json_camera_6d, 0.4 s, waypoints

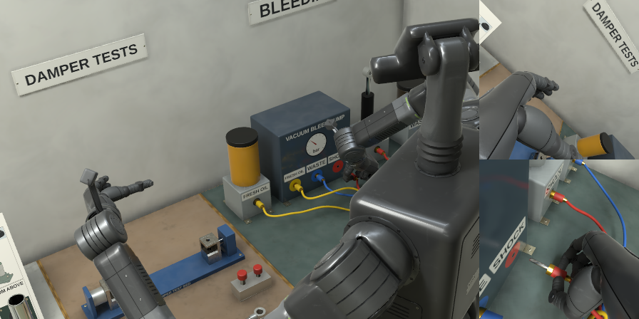R 331 60 1850, -19 69 70, 86 -23 46, 2, tips 17 35 106, 18 59 108, 6 45 63, -10 42 57, -22 42 51. L -236 49 1314, 50 -36 79, 85 1 -53, 96, tips 15 12 123, 21 -106 124, 4 -106 125, -13 -107 122, -28 -104 102. Base. Camera 1124, -8 -83 -54
{"right": {"position": [0.331, 0.060, 1.850], "rotation": [-0.475, -0.689, 0.548, 0.859, -0.227, 0.459], "gripper": 0.002, "thumb": [0.017, 0.035, 0.106], "index": [0.018, 0.059, 0.108], "middle": [0.006, 0.045, 0.063], "ring": [-0.010, 0.042, 0.057], "little": [-0.022, 0.042, 0.051]}, "left": {"position": [-0.236, 0.049, 1.314], "rotation": [-0.180, -0.934, -0.308, 0.848, 0.011, -0.530], "gripper": 0.096, "thumb": [0.015, 0.012, 0.123], "index": [0.021, -0.106, 0.124], "middle": [0.004, -0.106, 0.125], "ring": [-0.013, -0.107, 0.122], "little": [-0.028, -0.104, 0.102]}, "base": [0.000, 0.000, 0.000]}

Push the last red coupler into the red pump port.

{"right": {"position": [0.326, 0.057, 1.857], "rotation": [-0.500, -0.689, 0.525, 0.838, -0.233, 0.494], "gripper": 0.000, "thumb": [0.020, 0.055, 0.093], "index": [0.023, 0.038, 0.093], "middle": [0.006, 0.045, 0.063], "ring": [-0.010, 0.043, 0.057], "little": [-0.021, 0.042, 0.051]}, "left": {"position": [-0.236, 0.049, 1.314], "rotation": [-0.179, -0.934, -0.309, 0.848, 0.012, -0.530], "gripper": 0.096, "thumb": [0.015, 0.012, 0.123], "index": [0.021, -0.106, 0.124], "middle": [0.004, -0.106, 0.125], "ring": [-0.013, -0.107, 0.122], "little": [-0.028, -0.104, 0.102]}, "base": [0.000, 0.000, 0.000]}
